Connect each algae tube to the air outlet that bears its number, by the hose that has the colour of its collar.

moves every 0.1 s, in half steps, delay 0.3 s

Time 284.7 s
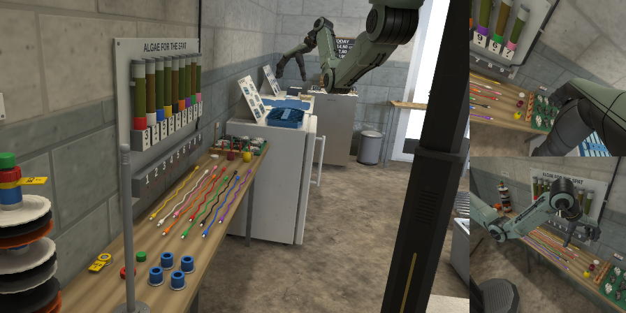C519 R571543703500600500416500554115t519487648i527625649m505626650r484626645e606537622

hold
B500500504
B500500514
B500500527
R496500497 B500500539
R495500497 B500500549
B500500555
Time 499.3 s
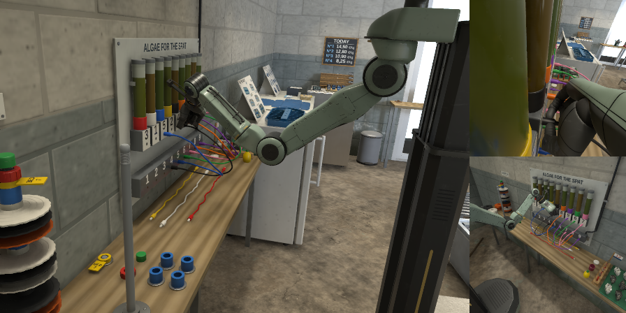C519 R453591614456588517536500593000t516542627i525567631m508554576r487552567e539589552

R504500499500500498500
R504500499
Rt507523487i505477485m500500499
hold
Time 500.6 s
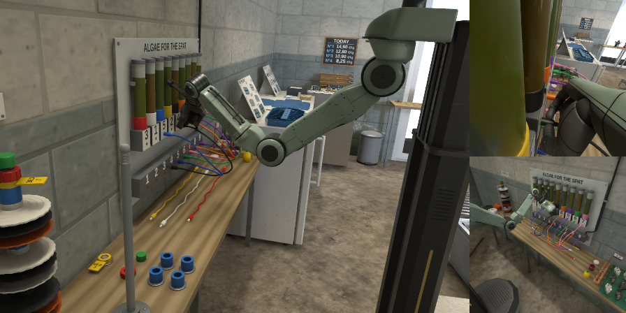C519 R454590613456588517535500594003t518539629i524568632m508554575r487552567e540590551

R537452489500476500500t503492502i499511500m500499507r500499506
R526454475500470498500t503492501i499510500m500501508r500499506
R516464450503466496500t502496500m500500507r500499507
R510480422505464497500t501499500m500500506r500499506
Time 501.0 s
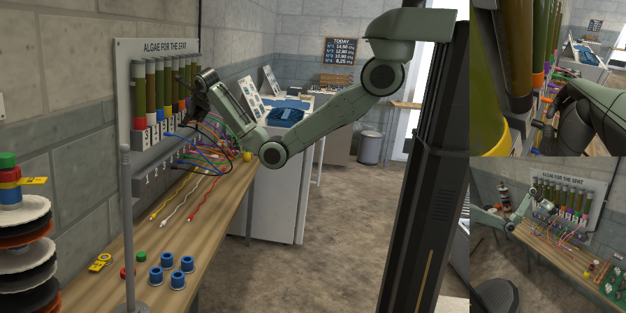C519 R461583612454588511522499597010t519535628i524574630m508553578r487551569e544593553

R506496403505464495500t501501500m500499505r500499505
R501506396508466493500
R498514393509466494500r500499501
R496518393512466492500
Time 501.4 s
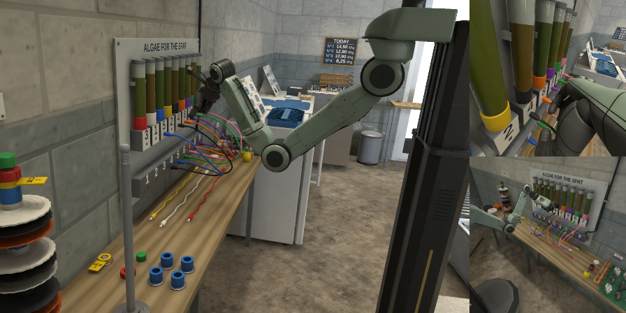C519 R464577601454589503500497600019t522529629i523582631m508553586r487549577e545595551

R494520392514468493500
R493524394515468495500
R492534400513466495500
R492546412509466494500
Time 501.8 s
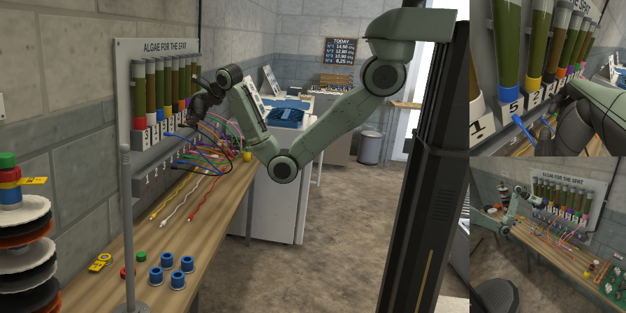C519 R464579577459591499474490596018t522530629i523582631m508552589r487548580e549601540

R491560425508464493500
R492574439504464493500
R491586453500464492500
R491596465495462493500
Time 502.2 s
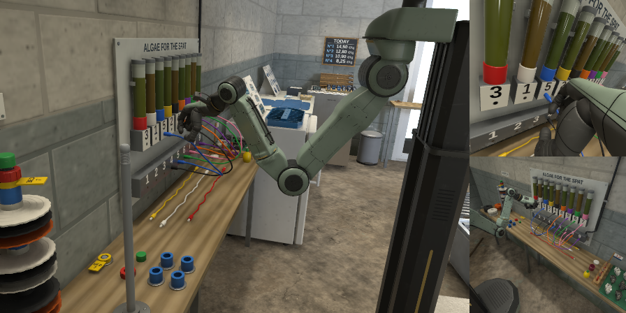C519 R463586555464593499450482585018t522530629i523582631m508552589r487548580e556607530

R491600476491464492500
R491604486489466492500
R492608490489464492500
R491610492489464492500
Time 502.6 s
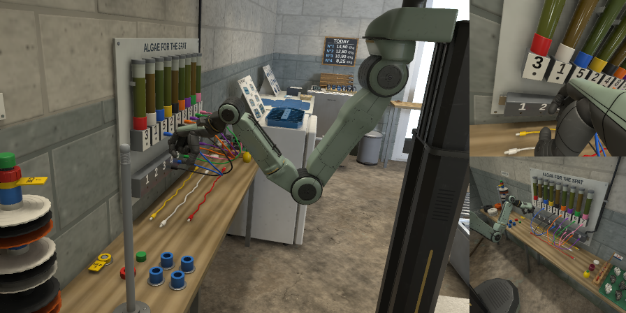C519 R461608543472595489425485565018t522530629i523582631m508552589r487548580e569614530

R489608494491468492500
R480604498491472494500
R469598502493476494500
R462576506495486497500
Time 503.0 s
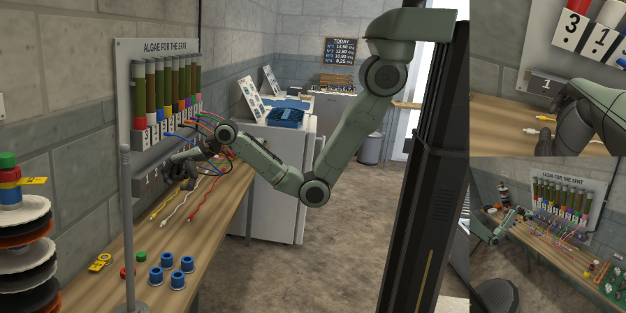C519 R460628540483596478411494545018t522530629i523582631m508552589r487548580e574616533

R461548508
R478522508500500502500
R493506505
R499500504
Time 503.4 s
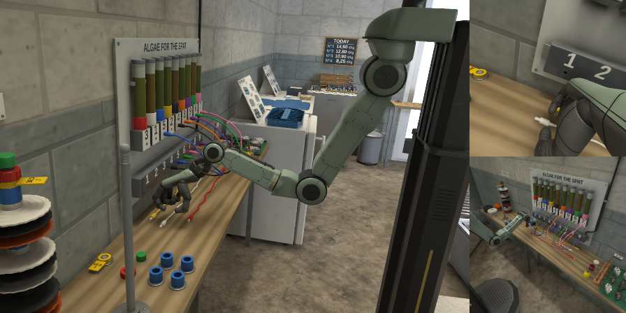C519 R454649539492595471404501529018t522530629i523582631m508552589r487548580e571615535

hold
hold
hold
R496516501t500503500i500496500
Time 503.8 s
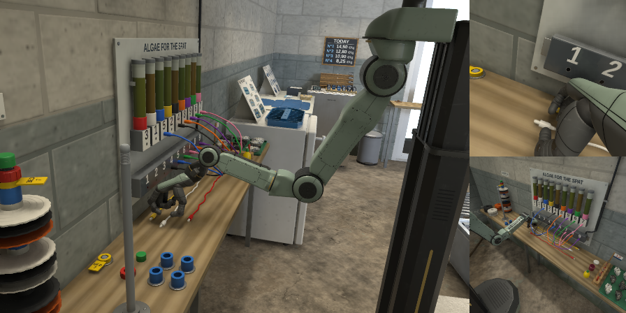C519 R451652539491595471404500528018t522530629i523582631m508552589r487548580e570614536

R489532504t500505500i500495500
R487538503i501495500
R491536504t500503500i501495500
R496528501i501495500
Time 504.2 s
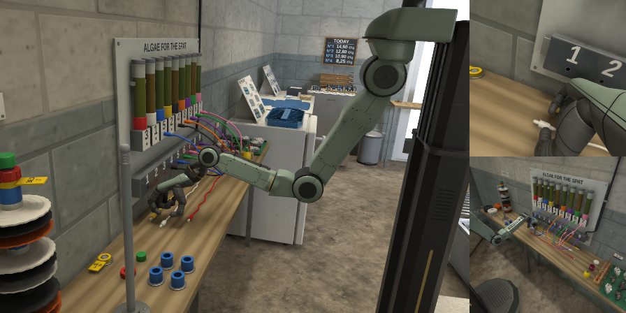C519 R451653540491595471404500529017t522531629i523581631m508552589r487548580e569614536

R498518500500502500500t500502500i500495500
R500508500t500503500i500495500
R500504500500500500500t500503500i501495500
Rt500503500i501495500
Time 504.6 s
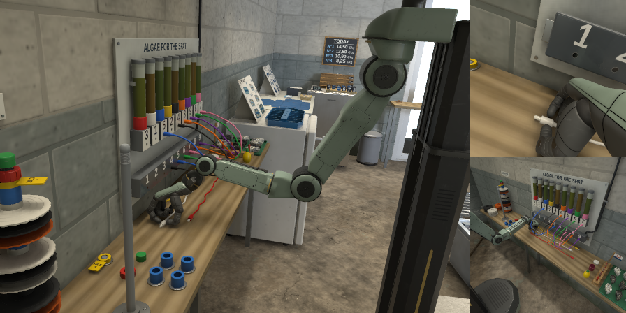C519 R449661540491595471404500529008t522536629i524573631m508552589r487548580e568613536

Rt500499500i500499500
Rt500502499i500497498m500500499r500500499
Rt500506497i501494496m500500496r500500496
R502504500t501509496i502491495
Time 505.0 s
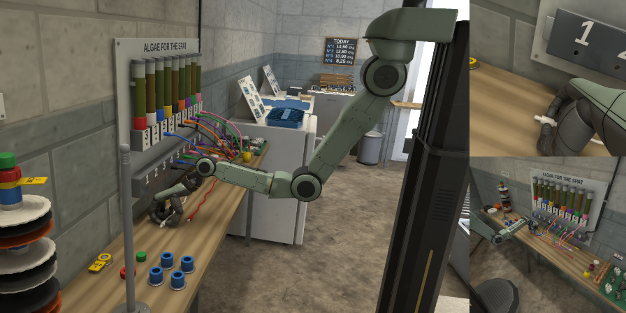C519 R449662540491595471404500529003t523538628i525569631m508552589r487548580e568613536

Rm500500496r500500496
Rt500509497i501491496m500500496r500500497
Ri501491496m500500496r500500497
Rt501509497m500500496r500501497
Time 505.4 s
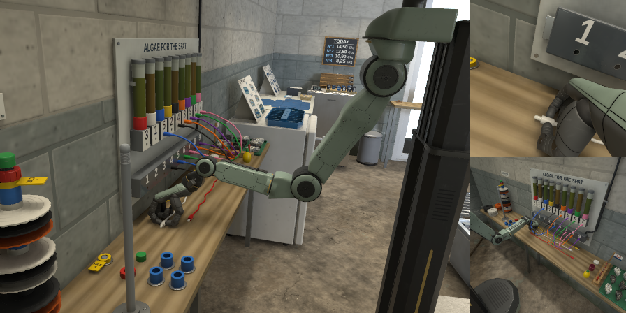C519 R449662540491595471404500529001t523539627i525567630m508552586r487548576e568613536

Rm500500496r500501497
R500500498
R501484496m500501497r500501497
R500466490500502502500t501508497i502492496
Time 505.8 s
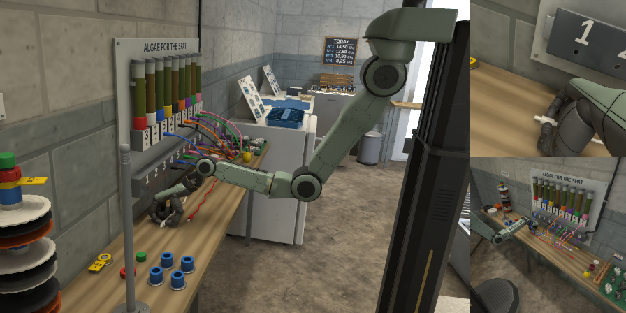C519 R449662540491595471404500529001t523540627i525567630m508553580r487549572e568613536

R494462468503506507500t500504499i501495498m500501498r500501498
R491474443507508508500i500496498r500502498
R487488426505508505500i500495498
R484498419502506502500t501506498i501494497
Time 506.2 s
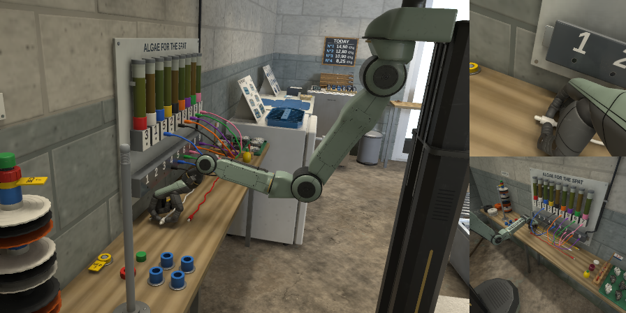C519 R448657539489595471405499530002t523540628i525567630m508554577r487550569e568613536

R481508426496504497500t501507497i501493496
R482516437493504492500t501508497i501492496
R489526457495502493500t502509496i502491495
R493530474496500497500t501508497i501492496
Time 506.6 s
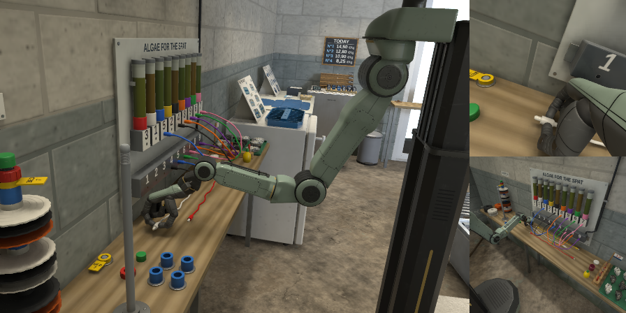C519 R445655521486595473407496536002t522539628i525567631m508554576r487552567e568613528

R499522487t501507497i501493496
Rt501504499i501496498m500500499
R500500500500500500500
hold
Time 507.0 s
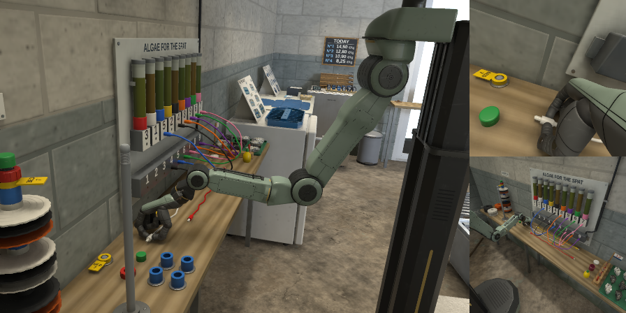C519 R443661514489595471407500537002t523539628i525567631m508554576r487552567e565612526

Rt500503499i500497498
Rt500501499i500499499
Rt500499500i500501500
hold
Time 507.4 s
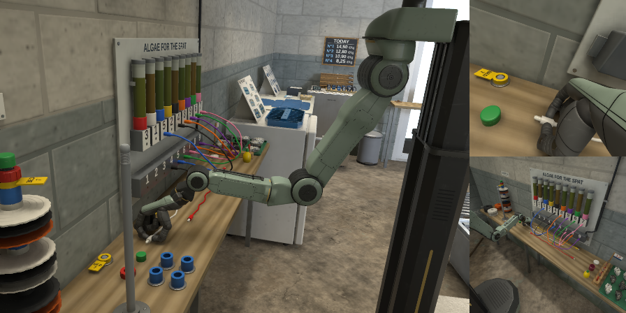C519 R443661514489595471407500537003t523539628i525568631m508554575r487552567e565612526

Rt500499500
Rt500499500i500501500
R500496500t500497500i499503500
R500478500t500493500i499509499m500499504r500498504
R502458502500502500500t500492500i499511499m500498508r500497507
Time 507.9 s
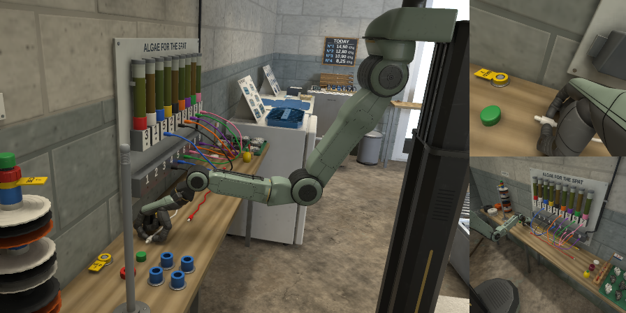C519 R443661514489595471407500537005t522537628i524569631m508554575r487552567e565612526

R508450510498508502500i499509500m500499510r500497508
R519456518495516505500t500499500m500500507r500499507
R526466530494524507500t500501500m499500506r500500505
R531476539492530509500t500502500r500500503
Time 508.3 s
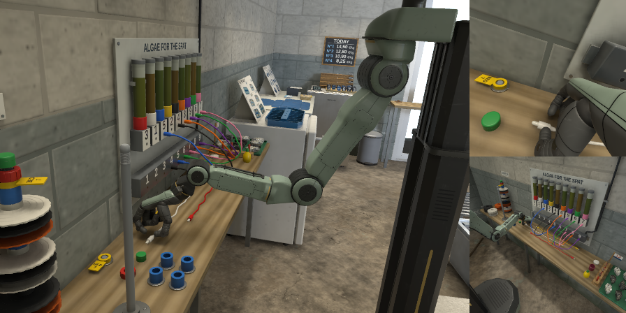C519 R444653515487595471408500539018t522529628i523581630m508552583r487549574e565612526

R531484549492532509500r500500502
R531488558491532506500
R527494565491532506500m500501501
R520502572491530506500
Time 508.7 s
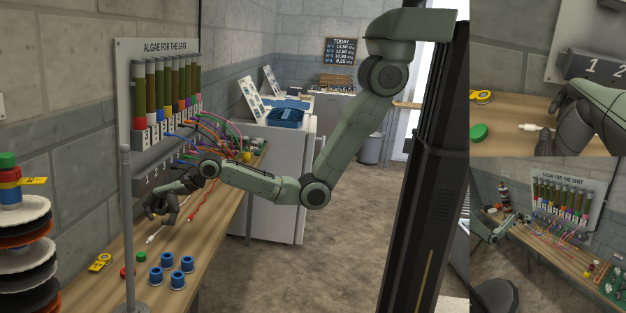C519 R449648522477592469417497555018t522530628i523582631m508552589r487549579e572615527

R513512574489530506500
R504518578491528504500
R487524581495516503500
R470526575
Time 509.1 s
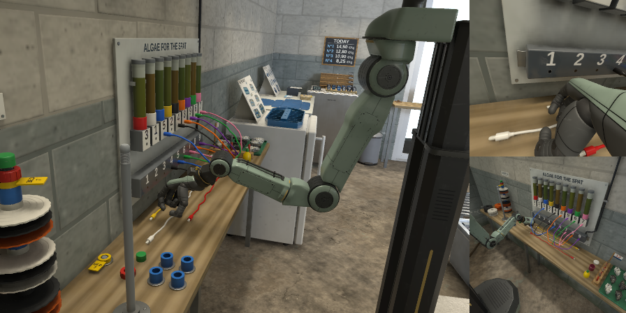C519 R454647538463588469435499576017t522531628i523582631m507553590r487549579e581618530

R463520560500502500500
R465510540
R480502518
hold
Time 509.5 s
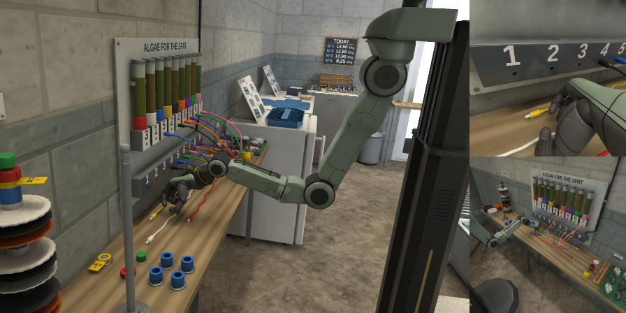C519 R449652553460586470440501580017t522531628i523582631m507553590r487549579e578617533

R498498500
hold
R496502499t500501500i500498500
R484514501502496500500t500505500i501495500
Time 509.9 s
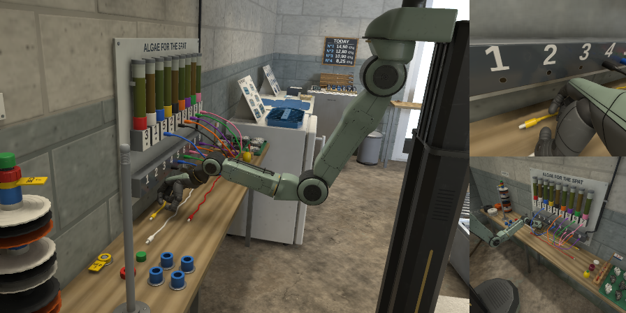C519 R446653557460586470441501581017t522531628i523582631m507553590r487549579e574615536

R469526504502492500500i501495500
R466532505500492500500i501495500
R473530504500494500500i500495500
R485524503t500501500i500495500
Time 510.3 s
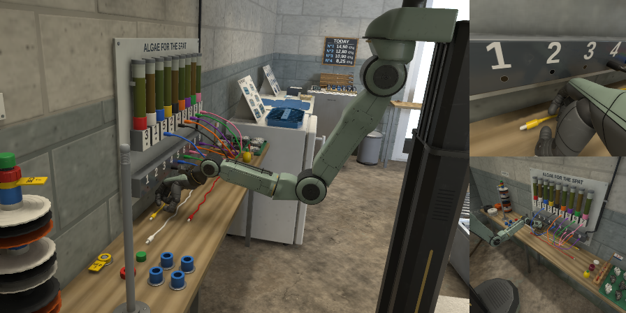C519 R443655557460587470439500579013t522534628i523579631m508553590r487549579e572615536

R496514501t500502500i500495500
R502508500t500498500i501495500
R502504500t500497500i501494500
Ri501494499
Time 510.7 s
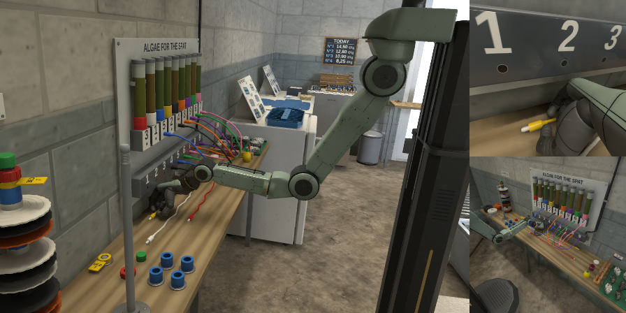C519 R438661558462587468436500577007t522536628i524573631m508553590r487549579e567612537

Ri500494499
Ri500495499
Ri501495499
Ri501495499
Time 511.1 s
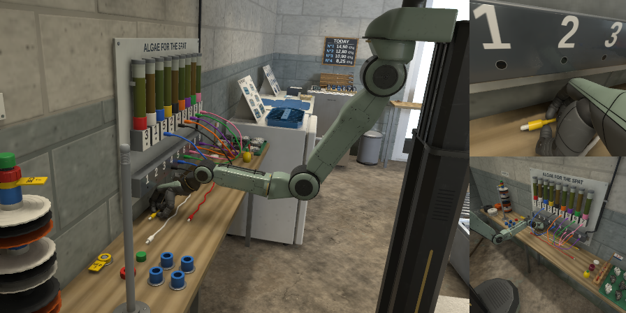C519 R438661558461587469436500577007t522534628i525567631m508553590r487549579e567612537

Ri500499499
Rt500504499i500498498m500500499
Rt501507498i501494497m500500496r500500497
Rt501510496i502491495
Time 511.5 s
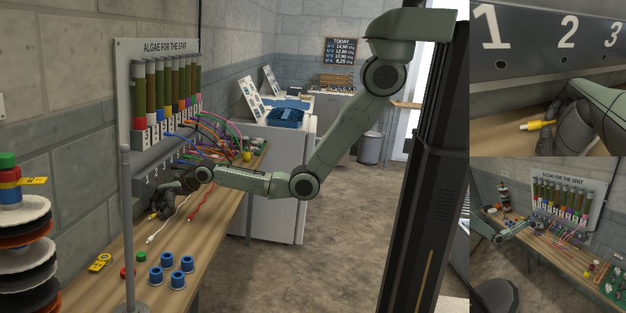C519 R438661558461587469436500577005t522534628i525563631m508553590r487548579e567612537

Rt501509497i502491496m500500496r500500496
Rt500510496i501491495m500500496r500500497
R502498498t500508498i500493497r500500497
R515486497t500505499i498496498m500500496r500500497
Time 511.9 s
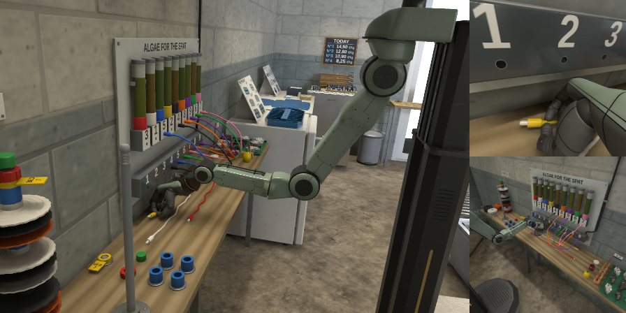C519 R438661558462587469436500577000t523539627i526560629m508553586r487549577e567612537

R528472494i498495498m500500496r500501497
R533468487500492500500t500506498r500501497
R535470479500484498500t501507497i501493496m501500497r500501497
R534476474502476498500t500509497i501492495m501501497r500501497
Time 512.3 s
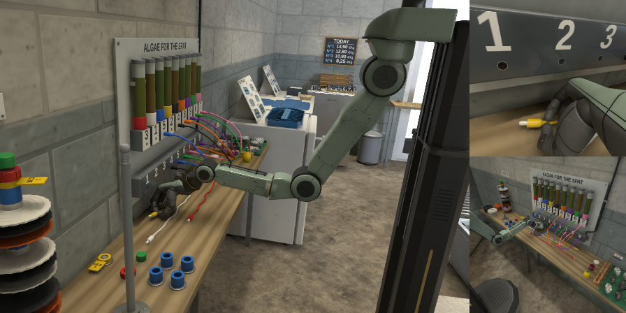C519 R441658557461587469436500577000t522539629i526560630m508553580r487549572e570614537

R535482469502468500500t501510496r500501498
R536486465500464500500t501511496i501491494r500502498
R534488464500464498500t501512495i502490493
R532494464502464498500
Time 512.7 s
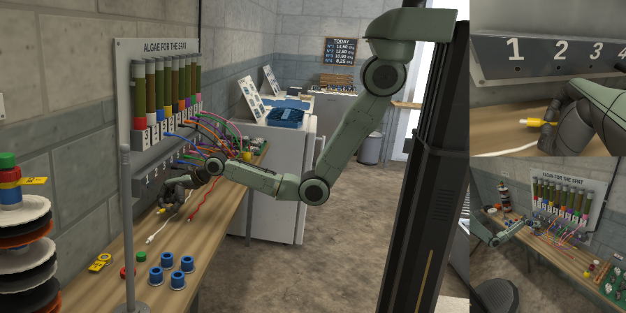C519 R448653552466587465426499567000t522539629i526560630m509554577r487550568e575616536

R532502462500464500500
R531506461500466500500
R529508461500464498500
R528508463498464498500
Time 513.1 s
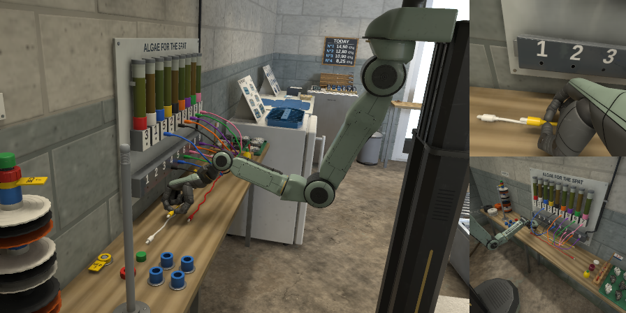C519 R458652543479588458409498542000t522540629i526560630m509554576r487552567e581618536

R527510469498464500500
R526510475496464499500
R525508479496466497500t501511495
R523512480496468497500t501508497i501493496r500499501
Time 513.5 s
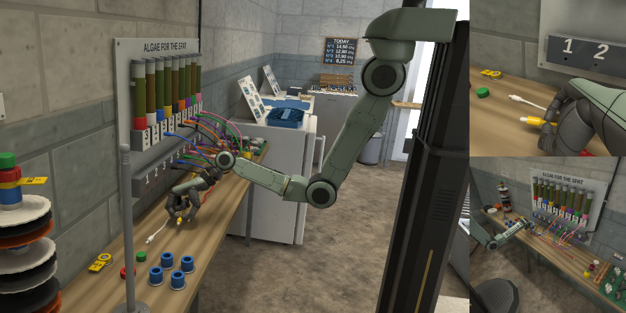C519 R464653535490588454402499520000t522540629i526560630m509554576r487552567e582618536

R523518480496472499500t500505498i500495497m499499502r500499503
R520526484496482499500m499499504r500498504
R517532487498492498500i501495497m500499505r500499504
R510522492m500500503
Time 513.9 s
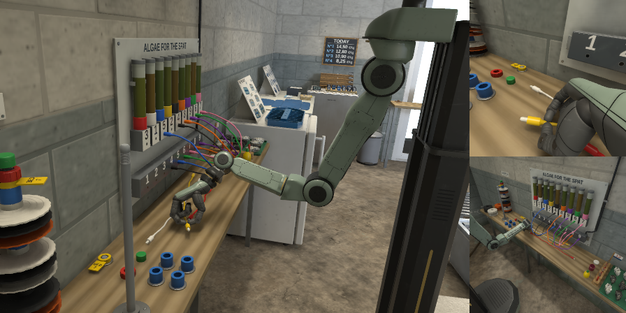C519 R470656530502587451400500494000t522540629i526560630m509554576r487551568e580618538

Rm500500501
R500500500500500500500m500500499r500500499
hold
Ri501495497
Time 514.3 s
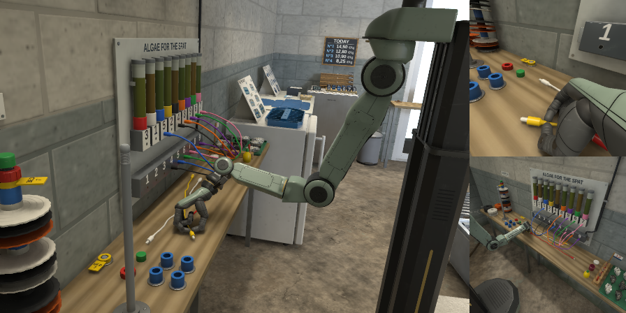C519 R473661528506587451401500488000t522540629i526560631m508553581r487550572e581618538

Rt501502499i500502499m500500502r500500502
R498500500t500496500i498513500m500500506r500499506
Rt500491500i497520500m500500508r500499507
Rt500491501i497517500m500500507r500499506
Rt500495500
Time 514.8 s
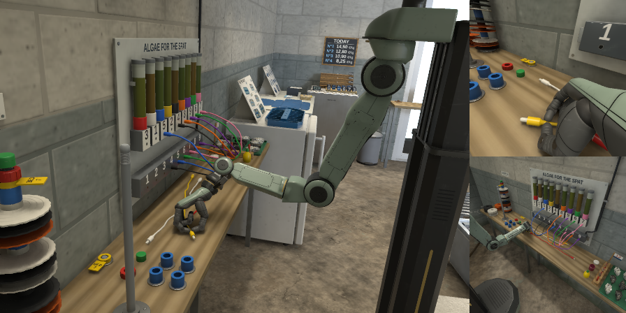C519 R473661528506587451401500488000t522540629i526563630m508552582r487550573e580618538

R500496500
R500476498
R499456494
R495456474
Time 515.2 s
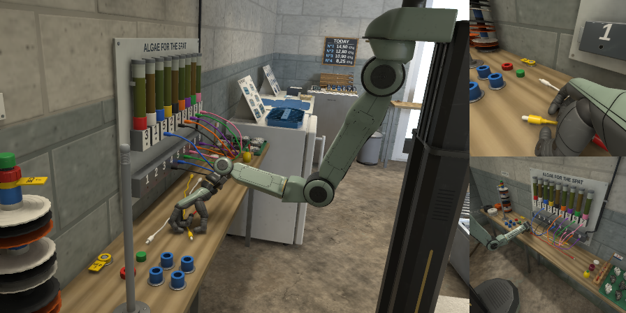C519 R473661528506587451401500488016t522531629i523581630m508552589r487549579e580618538

R490466451
R487474424502504500500
R491480414504510503500
R509484447507520506500
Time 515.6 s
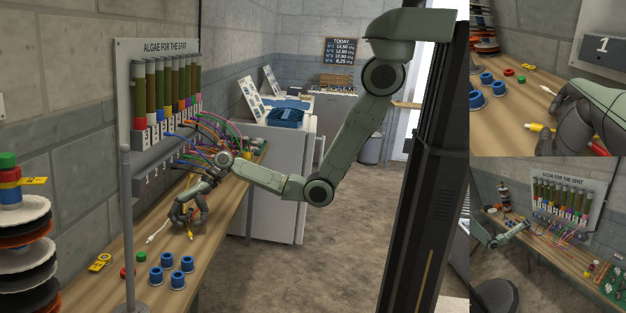C519 R472654525506587451401500488017t522531629i523582630m508552590r487549580e580618537

R528484492508526510500
R540484533502524519500
R544488562497520524500
R540494584492520517500
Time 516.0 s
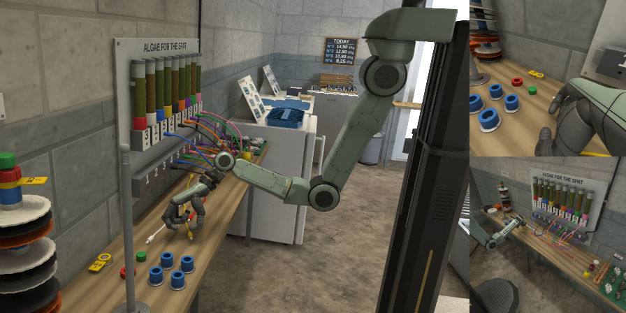C519 R471649511501589454400499497017t522531629i523582630m508552590r487549580e584619532

R529500596491520506500
R509508602492514500500
R489514602496508499500
R471518598
